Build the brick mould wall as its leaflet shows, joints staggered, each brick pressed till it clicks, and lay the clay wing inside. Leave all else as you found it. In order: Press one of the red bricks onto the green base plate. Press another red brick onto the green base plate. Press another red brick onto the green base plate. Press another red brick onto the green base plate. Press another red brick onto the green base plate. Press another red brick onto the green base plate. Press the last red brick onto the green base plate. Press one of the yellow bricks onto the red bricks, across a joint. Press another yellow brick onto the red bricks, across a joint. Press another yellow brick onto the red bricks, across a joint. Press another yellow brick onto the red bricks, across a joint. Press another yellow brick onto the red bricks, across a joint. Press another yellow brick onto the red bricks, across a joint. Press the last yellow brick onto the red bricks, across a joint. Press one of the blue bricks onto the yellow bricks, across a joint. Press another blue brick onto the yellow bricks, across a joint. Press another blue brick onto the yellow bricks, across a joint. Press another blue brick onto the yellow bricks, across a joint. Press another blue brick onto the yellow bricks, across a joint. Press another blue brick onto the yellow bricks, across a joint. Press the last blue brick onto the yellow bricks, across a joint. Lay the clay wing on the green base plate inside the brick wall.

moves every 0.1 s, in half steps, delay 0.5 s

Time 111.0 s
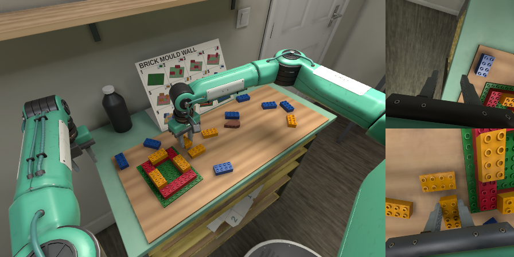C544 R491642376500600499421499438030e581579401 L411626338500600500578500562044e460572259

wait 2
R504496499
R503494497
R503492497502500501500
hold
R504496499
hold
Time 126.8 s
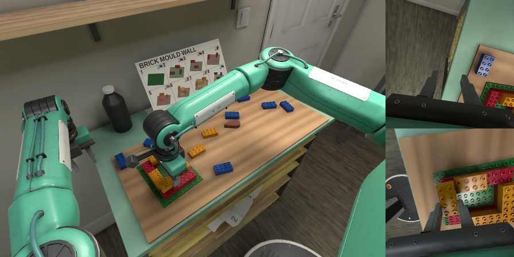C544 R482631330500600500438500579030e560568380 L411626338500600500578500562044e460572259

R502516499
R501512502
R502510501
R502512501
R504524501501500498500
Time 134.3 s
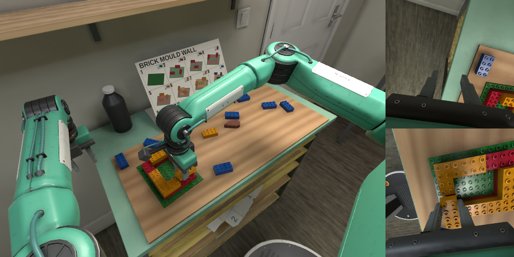C544 R489631335500600500439500579030e566567387 L411626338500600500578500562044e460572259

R500516500
R500512500
R500510500
R502512501
R502524499499500502500
R502538499497500505500
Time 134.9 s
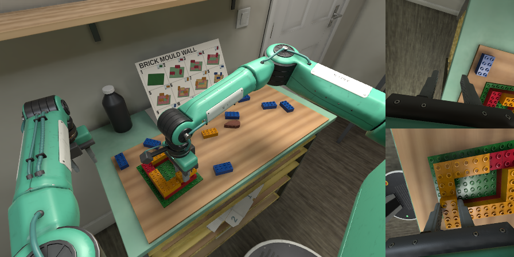C544 R489634335500600500438500578030e566569387 L411626338500600500578500562044e460572259

R502544499495500505500
hold
R502520499499500498500
R504504501501500496500
R504500501
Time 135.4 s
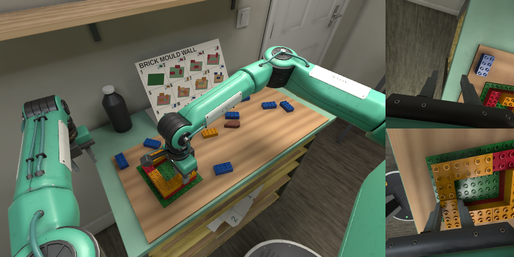C544 R489637335499600501438499578030e565571387 L412625338500600500578500562044e460572259

R504500501503500495500
hold
R506500498
hold
R506500500501500498514
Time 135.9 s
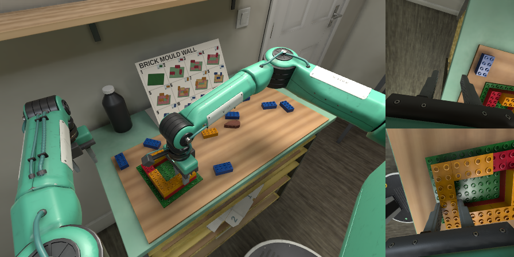C544 R489638335498600499438499578030e566571387 L411626338500600500578500562044e461573260

hold
R504498501
hold
R502494499
R502488499
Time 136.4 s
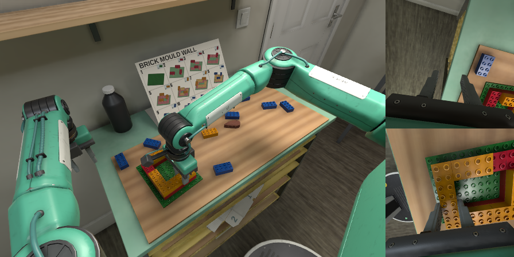C544 R489638335499600500438499579038e565571387 L411626338500600500578500562044e460572259

R502478501
R504464501
R508458508500504500500
R515466523500508500500
R525482545500512500500
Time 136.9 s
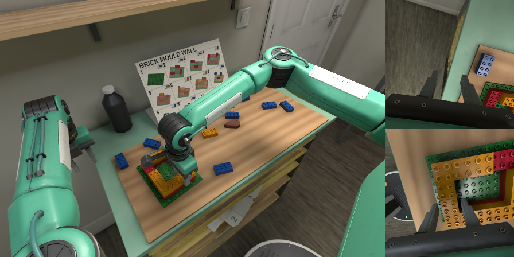C544 R489637335500600500438500578044e565570387 L411626338500600500578500562044e460572259

R541496572500514500500
R550502592500516500500
R555508599500518500500
R555512599500518500500
R555516599500516500500e574510548
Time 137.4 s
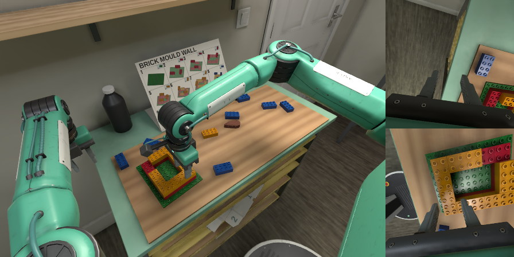C544 R491629338500600501441499581044e567566388 L411626338500600500578500562044e460572259

R555516601500516500500e574510544
R555516601500516500500e573510538
R554516597500516500500
R550514590500516500500
R541510574500516500500
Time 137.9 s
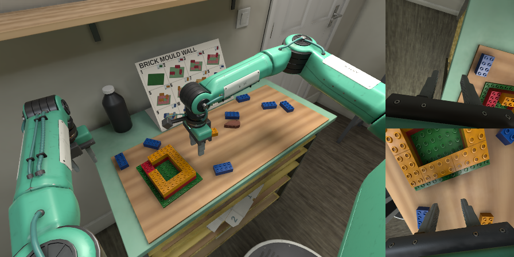C544 R503631363500600500454499589044e584567402 L411626338500600500578500562044e460572259

R527508546499512498500
R515504523499508498500
hold
hold
hold
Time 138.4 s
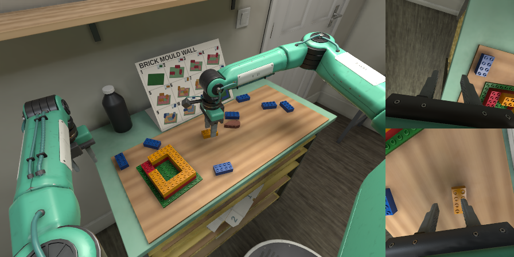C544 R516636388499600500467500595044e604570412 L412626338500600500578500562044e460572259

hold
R500510500
R500522500
R502530499
R502528499501498502500
R501520498
